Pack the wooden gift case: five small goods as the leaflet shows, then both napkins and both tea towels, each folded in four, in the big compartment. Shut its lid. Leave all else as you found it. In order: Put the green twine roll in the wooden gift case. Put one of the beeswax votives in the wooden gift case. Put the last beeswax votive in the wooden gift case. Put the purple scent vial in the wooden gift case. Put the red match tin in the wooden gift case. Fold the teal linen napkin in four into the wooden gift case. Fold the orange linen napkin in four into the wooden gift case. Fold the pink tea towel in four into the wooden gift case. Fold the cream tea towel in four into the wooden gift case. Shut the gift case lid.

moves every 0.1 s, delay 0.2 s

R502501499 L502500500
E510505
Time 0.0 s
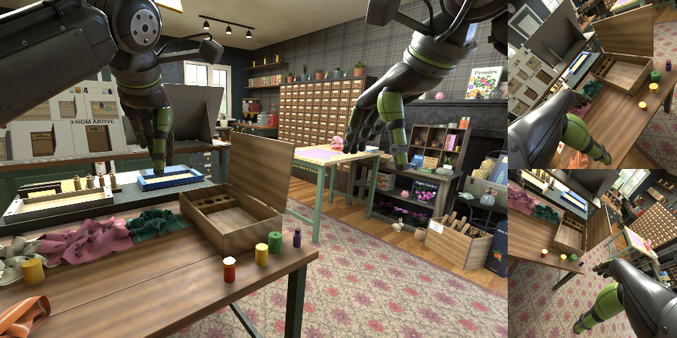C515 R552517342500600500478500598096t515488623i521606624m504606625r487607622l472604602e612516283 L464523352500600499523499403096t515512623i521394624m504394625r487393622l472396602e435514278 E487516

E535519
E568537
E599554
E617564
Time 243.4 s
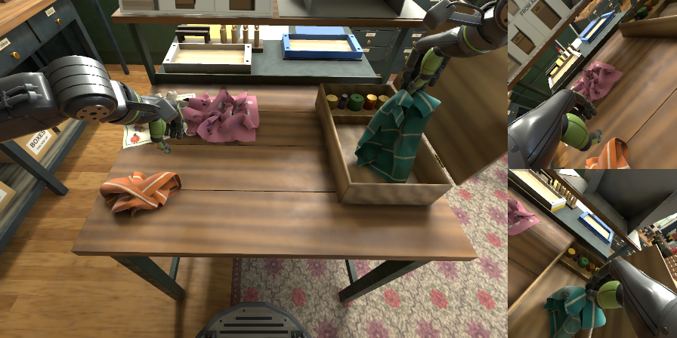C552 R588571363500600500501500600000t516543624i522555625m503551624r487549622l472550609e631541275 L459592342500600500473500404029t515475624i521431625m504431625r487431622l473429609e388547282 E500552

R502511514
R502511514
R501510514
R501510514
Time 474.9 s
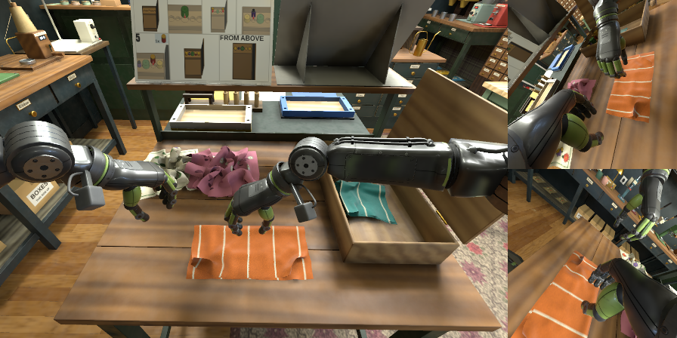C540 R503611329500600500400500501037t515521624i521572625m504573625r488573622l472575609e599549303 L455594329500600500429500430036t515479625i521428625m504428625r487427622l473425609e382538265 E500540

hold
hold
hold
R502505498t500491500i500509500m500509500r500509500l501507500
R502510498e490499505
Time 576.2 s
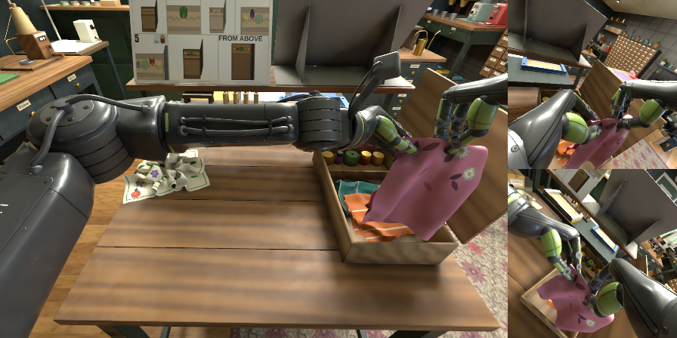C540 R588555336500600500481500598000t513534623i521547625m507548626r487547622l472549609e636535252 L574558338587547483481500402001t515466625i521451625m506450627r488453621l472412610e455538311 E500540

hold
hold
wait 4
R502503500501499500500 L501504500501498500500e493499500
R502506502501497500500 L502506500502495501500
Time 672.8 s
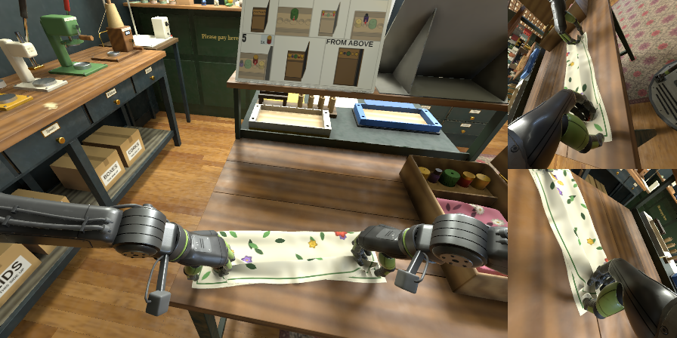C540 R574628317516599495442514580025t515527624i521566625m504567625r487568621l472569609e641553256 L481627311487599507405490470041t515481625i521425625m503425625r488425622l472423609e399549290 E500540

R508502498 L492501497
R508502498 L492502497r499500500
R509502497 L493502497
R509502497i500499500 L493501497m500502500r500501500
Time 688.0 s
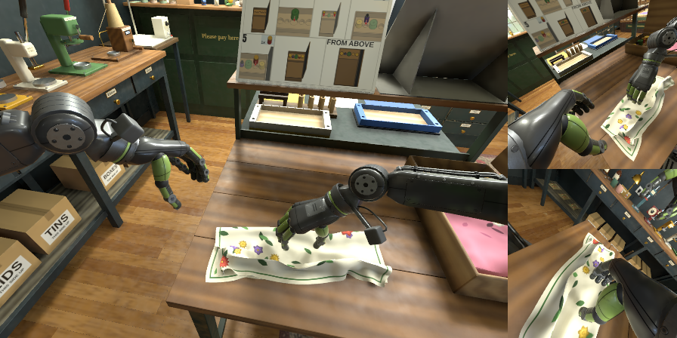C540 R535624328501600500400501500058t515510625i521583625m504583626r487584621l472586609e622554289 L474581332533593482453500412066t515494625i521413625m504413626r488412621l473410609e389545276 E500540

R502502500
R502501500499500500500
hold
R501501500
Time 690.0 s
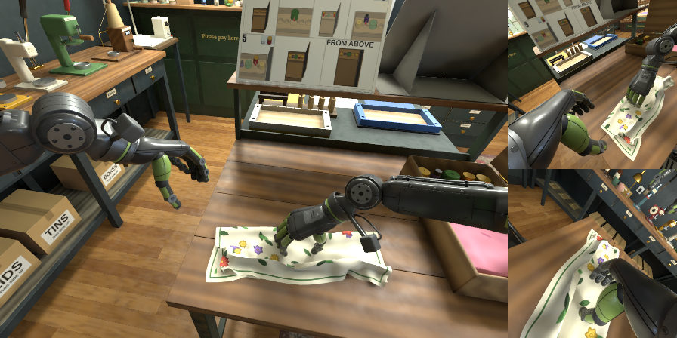C540 R535629328500600500400500500058t515510624i521583625m504583625r487583621l472585609e621557290 L474581332533593482453500412066t515494625i521413625m504413625r488412621l473410609e389545277 E500540

R503505499i500495500m500495500r500495500l500495500
Ri500494500m500495500r500495500l500495500
Rt500504500m500495500r500495500l500495500
Rt500500499i500494500m500495500r500495500l500495500
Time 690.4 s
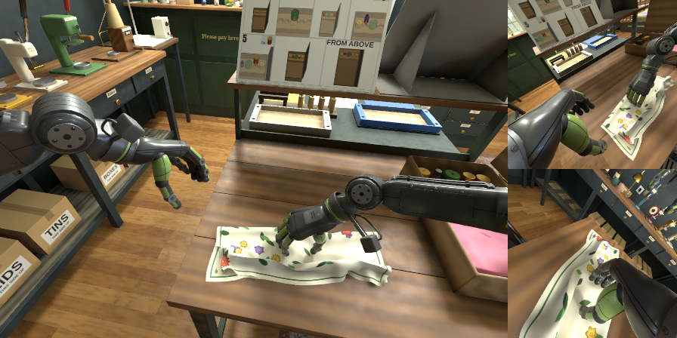C540 R535629328500600500400500501051t515513625i521579626m504578625r487578621l472578609e622558289 L474581332533593483453500412066t515494625i521413625m504413626r488412621l473410609e389545277 E500540

Ri500493500m500495500r500495500l500495500
Rt500499500i500493500m500495500r500495500l500495500
Ri500493499m500495500r500495500l500495500
Ri500492499m500495500r500495500l500495500
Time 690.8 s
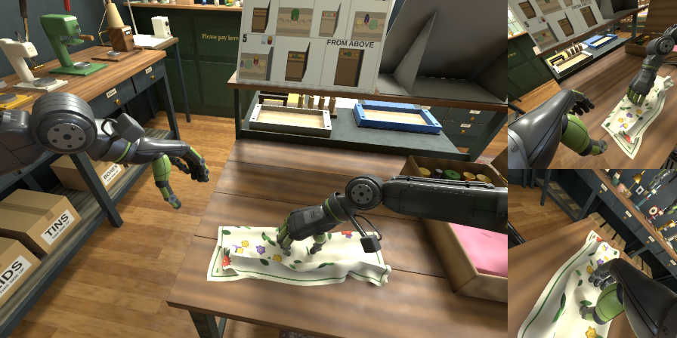C540 R535629328500600500400500500045t515513624i521574626m504572625r487571622l472572609e622558289 L474581332533593482453500412066t515494625i521413625m504413625r488412621l473410609e389545277 E500540

Rm500495500r500495500l500495500
Ri500495500m500495500r500495500l500495500
Ri500495500m500495500r500495500l500495500
Ri500495500m500495500r500495500l500495500
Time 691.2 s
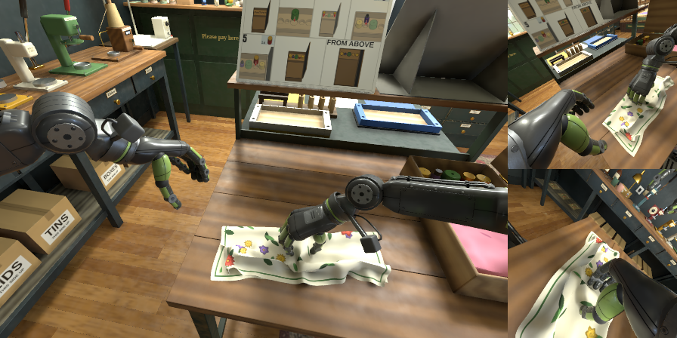C540 R535629328500600500400500501038t515513624i521566625m504566625r487565622l472566609e622558289 L474581332533593483453500412066t515494625i521413625m504413625r488412621l473410609e389545277 E500540

Ri500495500m500495500r500495500l500495500
Ri500495500m500495500r500495500l500495500
Ri500495500m500495500r500495500l501495500
Ri500494500m500495500r500495500l501495500
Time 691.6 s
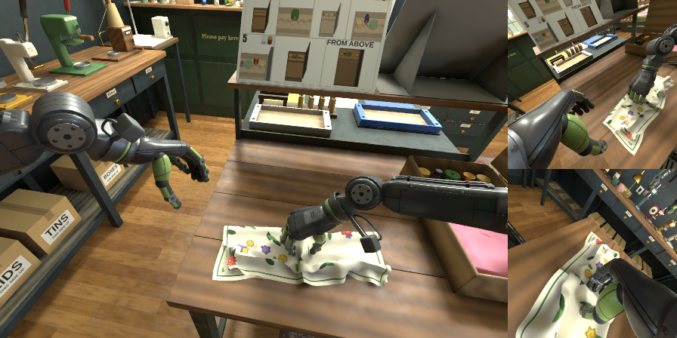C540 R535629328500600500400500500033t515513625i521562626m504560625r487558622l472559609e622558289 L474581332533593483453500412066t515494625i521413625m504413626r488412621l473410609e389545277 E500540

Ri500494500m500495500r500495500l500495500
R503506500i500494500m500495500r500495500l500495500
Ri500494500m500495500r500494500l500495500
Ri500494499m500495500
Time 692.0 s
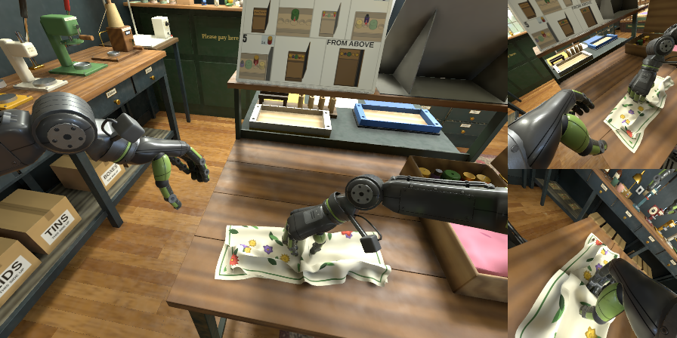C540 R535629328500600500400500500026t515513625i521555626m504554626r487552622l472553609e622558289 L474581332533593483453500412066t515494625i521413625m504413625r488412621l473410609e389545277 E500540

R504505499t500510500m500499500
Rt501523497i499493497m500497498
R503505499t502533493i499488495m500494497
Rt503536489i498485493m501491496
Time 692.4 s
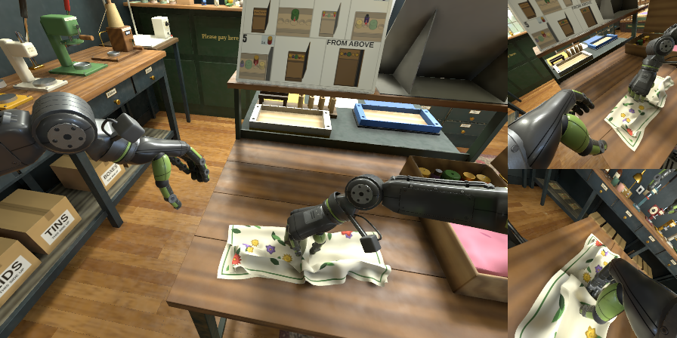C540 R535629328500600500400500500018t515516625i521548625m504549625r487547622l472549609e622558289 L474581332533593483453500412066t515494625i521413625m504413626r488412621l473410609e389545277 E500540

Ri498487493m501492497
Rt503527490
Rt503528490
hold
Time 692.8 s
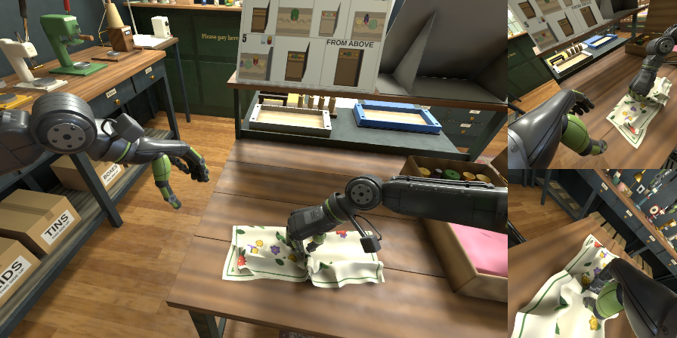C540 R535629328500600500400500500000t515530623i521545624m507545624r487547622l472549609e621557289 L474581332533593482453500412066t515494625i521413625m504413625r488412621l473410609e389545276 E500540

Ri498486493
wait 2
R501500499
R502493499
R502481500t503528489
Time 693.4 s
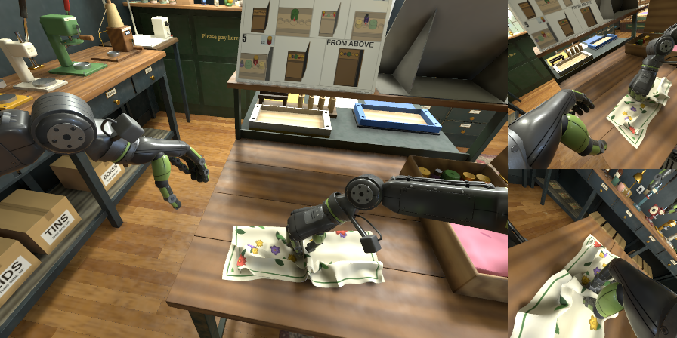C540 R535629328500600500400500500000t516530623i521545624m507546624r487547622l472549609e621557289 L474581332533593482453500412066t515494625i521413625m504413626r488412621l473410609e389545276 E500540

R502471500500500501500
R502467499
R502466499e490479509
R501466500e489478510
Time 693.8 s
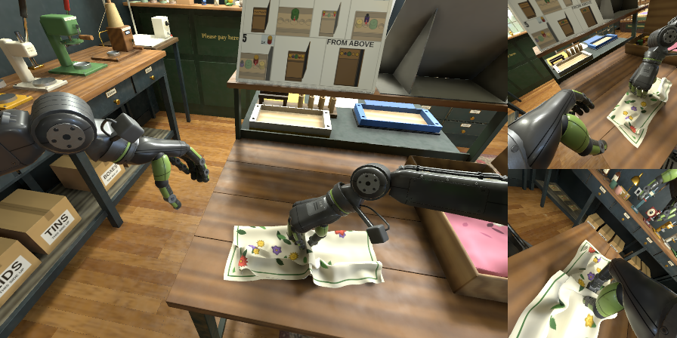C540 R535620327500600500400500500000t516531624i521546624m507546625r487547622l472549609e623555288 L474581332533593482453500412066t515494625i521413625m504413626r488412621l473410609e389545276 E500540

R501467500e490480509
R502467500e489480509
R502467501
R502467502500502500500
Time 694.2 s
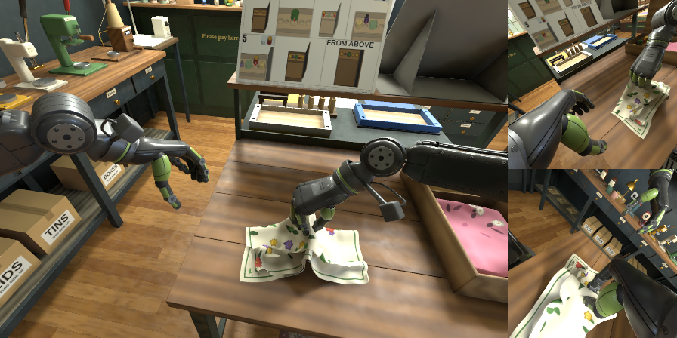C540 R535605327500600500400500501000t516531624i521546624m507546625r487547622l472549609e624548286 L474582332533593482453500412066t515494625i521413625m504413625r488412621l473410609e389545276 E500540

R502467502500504500500
R502467502499505500500
R501466504499506500500e487478509
R501467505500507500500e485474509
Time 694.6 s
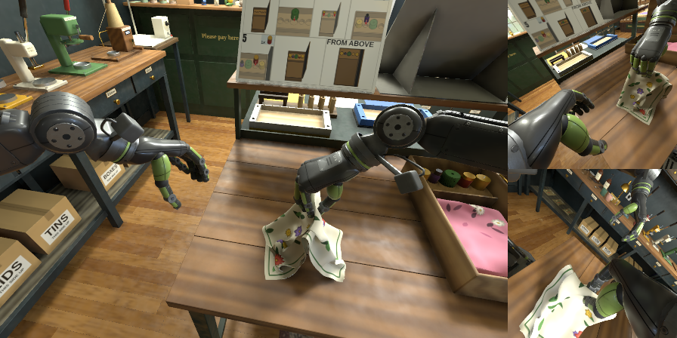C540 R535590329500600500400500504000t516531624i521546624m507546625r487547622l472549609e625542285 L474581332533593482453500412066t515494625i521413625m504413625r488412621l473410609e389545276 E500540

R502467505500507500500
R503470504500508500500
R502474504500511501500
R502480505500513501500
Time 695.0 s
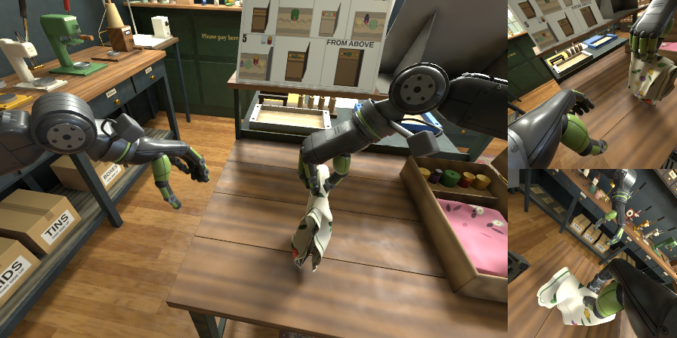C540 R535576331500600500401500515000t516531624i521546624m507546625r487547622l472549609e624536284 L474582332533593482453500412066t515494625i521413625m504413625r488412621l473410609e389545276 E500540

R503486504500514500500
R503491503500514500500
R502493504500515500500e487479505
R502494504500515500500e485478506
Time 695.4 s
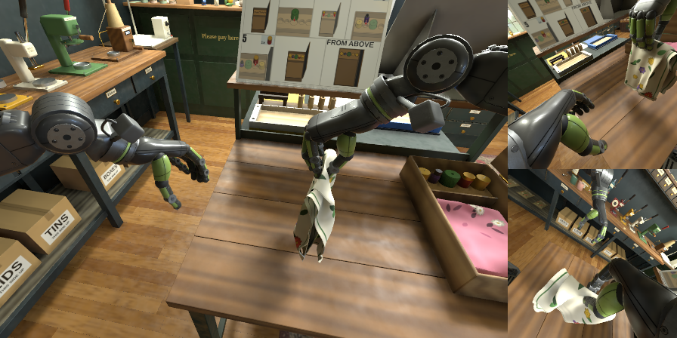C540 R536568333499600500406500534000t515531624i521546624m507546625r487547622l472549609e624531282 L474582332533593482453500412066t515494625i521413625m504413625r488412621l473410609e389545276 E500540

R503494503500514500500e485479506
R503494503500514500500
R503494503500514500500
R502494504500515500500
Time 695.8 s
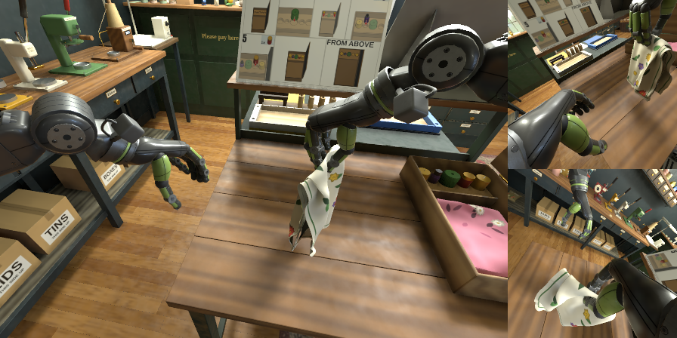C540 R536565335499600500415500553000t515531623i521546624m508546625r487547622l472549609e624527279 L474582332533593482453500412066t515494625i521413625m504413625r488412621l473410609e389545276 E500540

R502493504500515500500
R503494503500514500500
R503494503500514500500
R503494504500515500500
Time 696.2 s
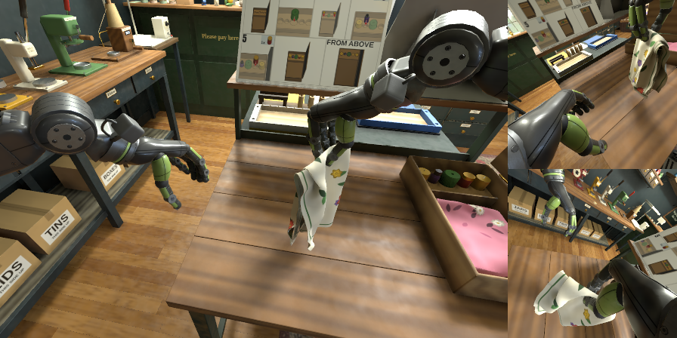C540 R536562337499600499429500571000t515531623i521546624m508546625r487547622l472549609e623522278 L474582332533593482453500412066t515494625i521413625m504413625r488412621l473410609e389545276 E500540

R503493504500515500500e477474507
R502493503500514500500
R502494503500514500500
R503494503500515499500
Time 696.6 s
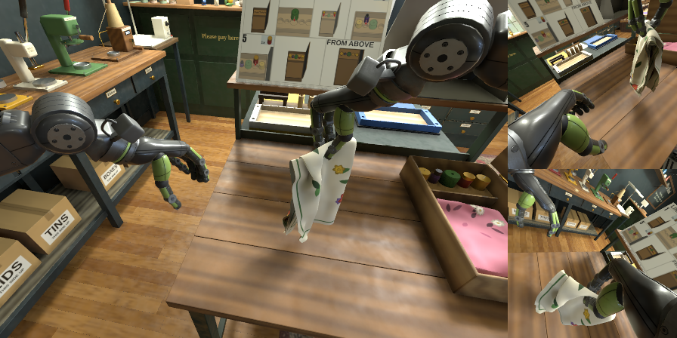C540 R537559338499600499446500584000t515531623i521546624m508546625r487547622l472549609e621517277 L474582332533593482453500412066t515494625i521413625m504413625r488412621l473410609e389545276 E500540

R503494503500515499500
R503493504501515500500
R503494504500514500500
R503494503500512500500
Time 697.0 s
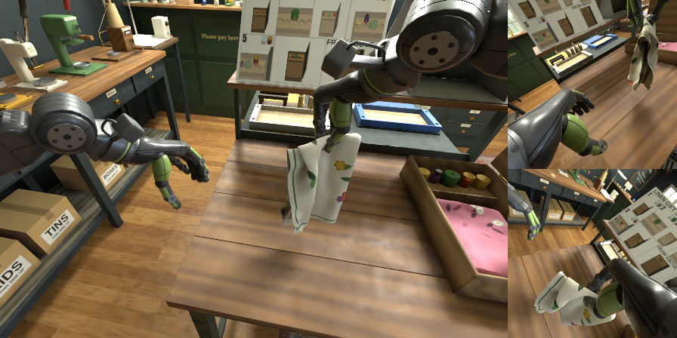C540 R537556340500600500466500594000t515531623i521546624m508546625r487547622l472549609e618512276 L474582332533593482453500412066t515494625i521413625m504413625r488412621l473410609e389545276 E500540

R502496502500510500500
R502498500500506500500
hold
hold
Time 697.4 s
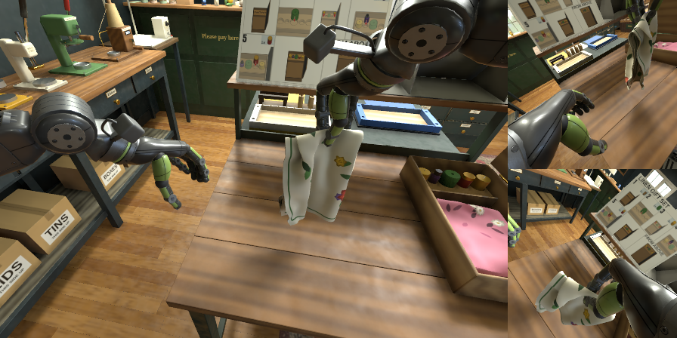C540 R537554342500600500482500598000t515531623i521546624m508546625r487547622l472549609e615508277 L474582332533593482453500412066t515494625i521413625m504413626r488412621l473410609e389545276 E500540

hold
hold
hold
R502500499
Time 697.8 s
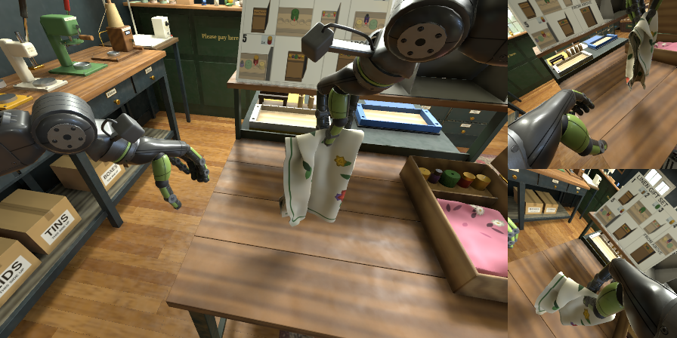C540 R537554342500600500483500598000t515531623i521546624m508546625r487547622l472549609e614508277 L474582332533593482453500412066t515494625i521413625m504413625r488412621l473410609e389545276 E500540

hold
hold
hold
hold
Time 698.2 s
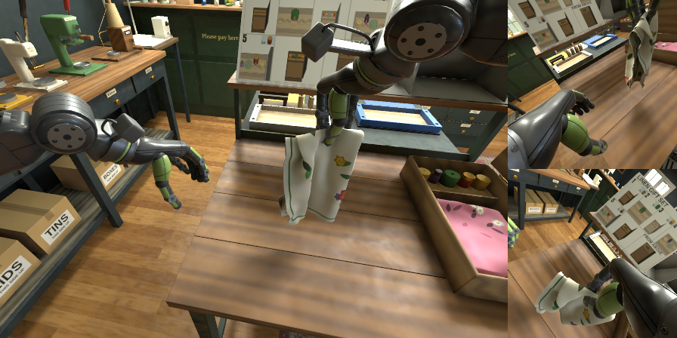C540 R537554342500600500483500598000t515531623i521546624m508546625r487547622l472549609e614508277 L474582332533593482453500412066t515494625i521413625m504413626r488412621l473410609e389545276 E500540

hold
hold
hold
hold
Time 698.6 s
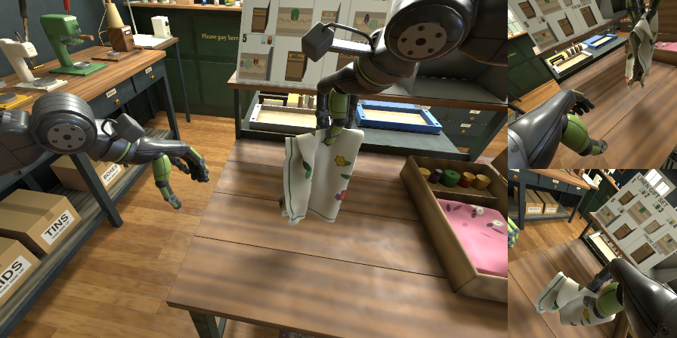C540 R537554342500600500483500598000t515531623i521546624m508546625r487547622l472549609e614508277 L474582332533593482453500412066t515494625i521413625m504413626r488412621l473410609e389545276 E500540

hold
hold
hold
hold
hold
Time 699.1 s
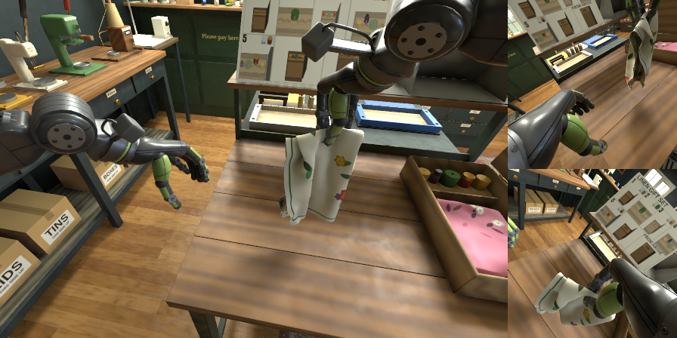C540 R537554342500600500483500598000t515531623i521546624m508546625r487547622l472549609e614508277 L474582332533593482453500412066t515494625i521413625m504413625r488412621l473410609e389545276 E500540

hold
hold
B500496498
B498486491
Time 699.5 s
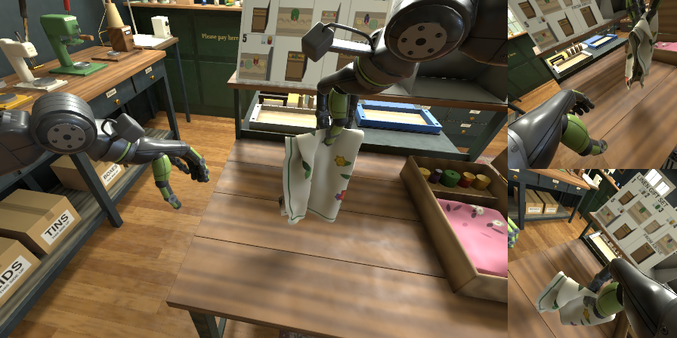C540 R537554342500600500483500598000t515531623i521546624m508546625r487547622l472549609e614508277 L474582332533593482453500412066t515494625i521413625m504413626r488412621l473410609e389545276 E500540

B496471482
B494457474
B492447468
B491443466
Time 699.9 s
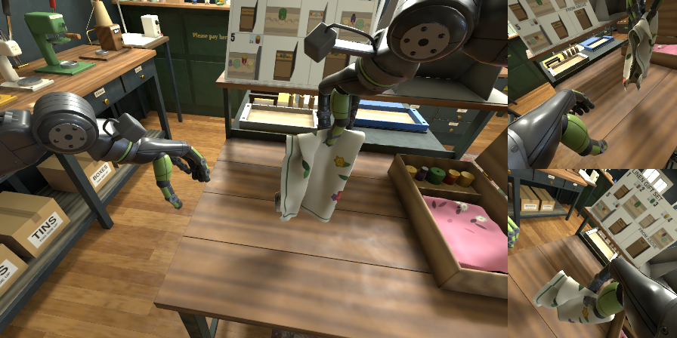C540 R539554341500600500483500598000t515531623i521546624m508546625r487547622l472549609e615508277 L476582332534592482453501412066t515494625i521413625m504413626r488412621l473410609e390545276 E500540

B492444466
B493451470
B494462476
B496475485
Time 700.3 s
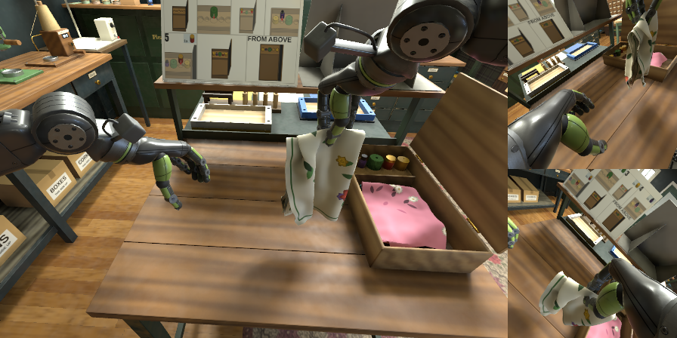C540 R537554341499600500483500598000t515531623i521546624m508546625r487547622l472549609e610508278 L474581331533593483453500412066t515494625i521413625m504413625r488412621l473410609e385545275 E500540

hold
hold
hold
hold
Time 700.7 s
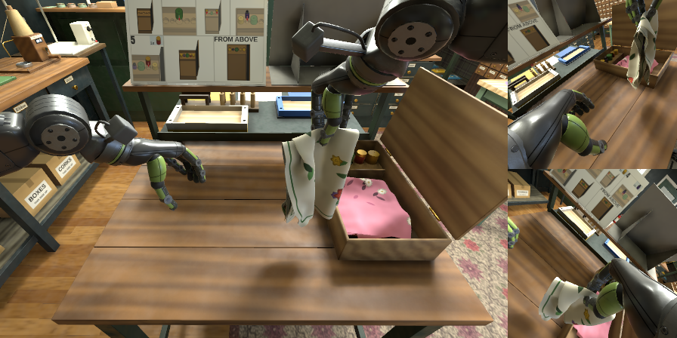C540 R534554342499600500483500598000t515531623i521546624m508546625r487547622l472549609e607507278 L471582332532593482453500412066t515494625i521413625m504413625r488412621l473410609e383546275 E500540

hold
hold
hold
hold
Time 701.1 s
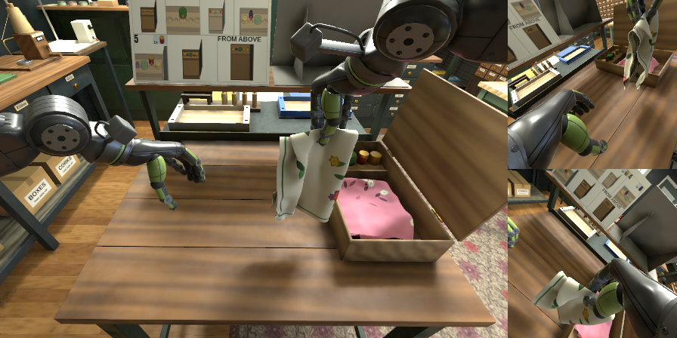C540 R535554342500600500483500598000t515531623i521546624m508546625r487547622l472549609e609507278 L471582332533593482453500412066t515494625i521413625m504413625r488412621l473410609e385546275 E500540

hold
R500500498
hold
hold
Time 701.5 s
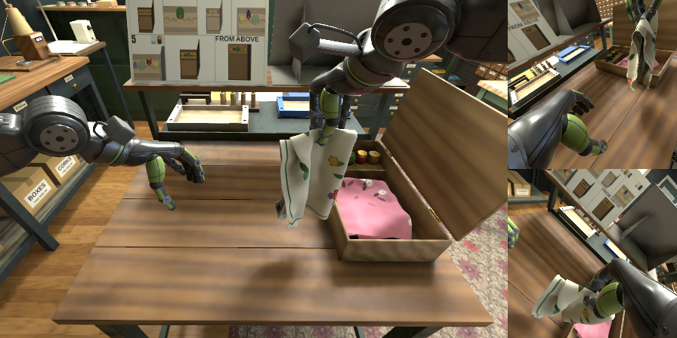C540 R534554342500600500483500598000t515531623i521546624m508546625r487547622l472549609e608507278 L471582332533593482453500412066t515494625i521413625m504413625r488412621l473410609e384546274 E500540

hold
hold
hold
R501501499
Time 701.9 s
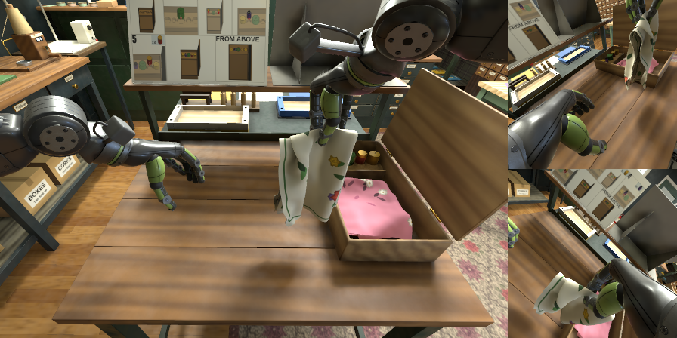C540 R534554341500600500483500598000t515531623i521546624m508546625r487547622l472549609e608507278 L471582332533593482453500412066t515494625i521413625m504413625r488412621l473410609e384546274 E500540

hold
hold
hold
hold
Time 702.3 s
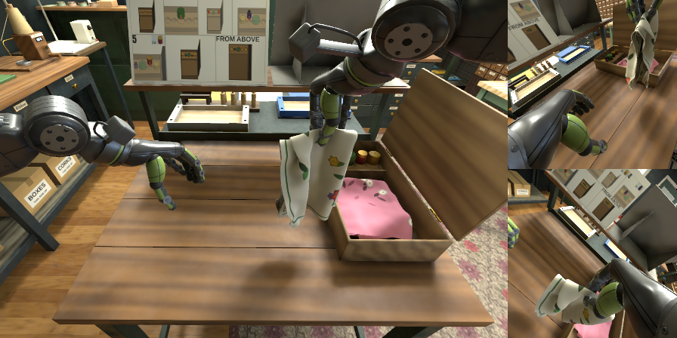C540 R534554342500600500483500598000t515531623i521546624m508546625r487547622l472549609e608507278 L471582332533593482453500412066t515494625i521413625m504413625r488412621l473410609e384546274 E500540

hold
hold
hold
hold
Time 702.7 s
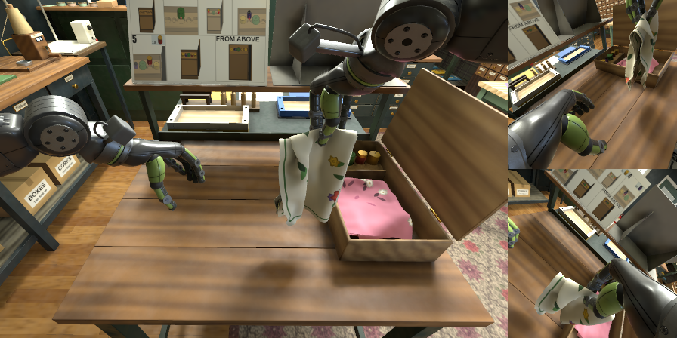C540 R534554342500600500483500598000t515531623i521546624m508546625r487547622l472549609e608507278 L471582332533593482453500412066t515494625i521413625m504413626r488412621l473410609e384546274 E500540

hold
hold
hold
hold
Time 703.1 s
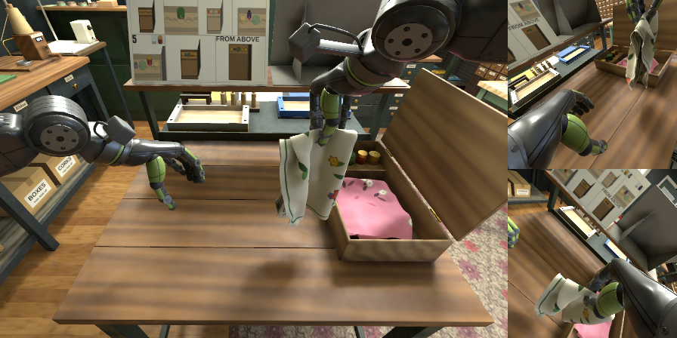C540 R534554341500600500483500598000t515531623i521546624m508546625r487547622l472549609e608507278 L471582332533593482453500412066t515494625i521413625m504413625r488412621l473410609e384546274 E500540

hold
hold
hold
hold
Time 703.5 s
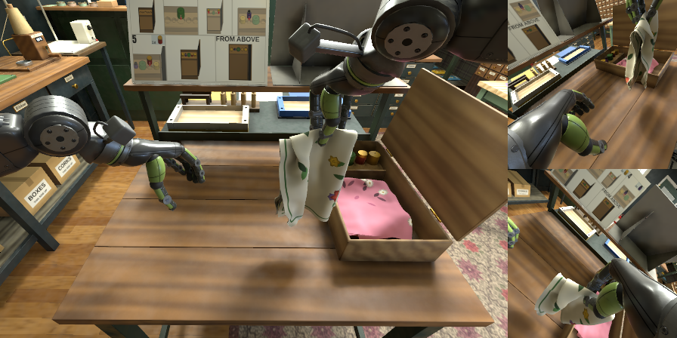C540 R534554341500600500483500598000t515531623i521546624m508546625r487547622l472549609e608507278 L471582332533593482453500412066t515494625i521413625m504413625r488412621l473410609e384546274 E500540

hold
hold
hold
hold
hold
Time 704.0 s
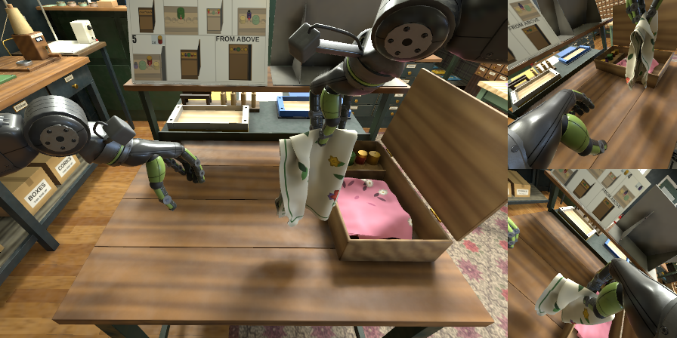C540 R534554341500600500483500598000t515531623i521546624m508546625r487547622l472549609e608507278 L471582332533593482453500412066t515494625i521413625m504413625r488412621l473410609e384546274 E500540

R508500500
R516499500
R524499501
R529498502
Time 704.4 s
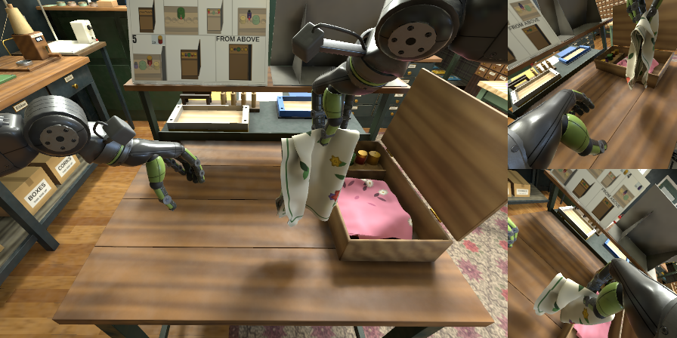C540 R536554342500600500483500598000t515531623i521546624m508546625r487547622l472549609e609507278 L471582332533593482453500412066t515494625i521413625m504413626r488412621l473410609e385546274 E500540

R532497502
R533497502e509503491
R533498502
R532499501
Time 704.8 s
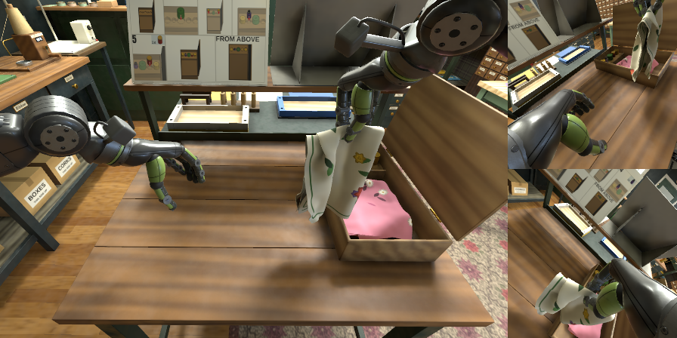C540 R548553343499600500483500598000t515531623i521546624m508546625r487547622l472549609e616512273 L471582332533593482453500412066t515494625i521413625m504413625r488412621l473410609e384546274 E500540

R532500501500501499500
R532501501
R532502501
R532503500
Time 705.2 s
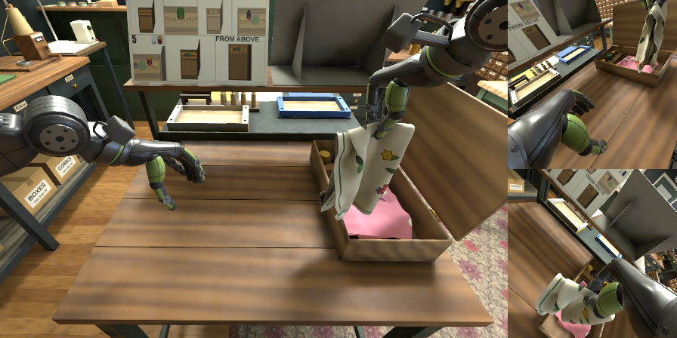C540 R561552344500600500483500599000t515531623i521546624m508546625r487547622l472549609e623517268 L471582332533593482453500412066t515494625i521413625m504413625r488412621l473410609e384546274 E500540

R532505500e507505491
R532505500
R532505500
R531506500
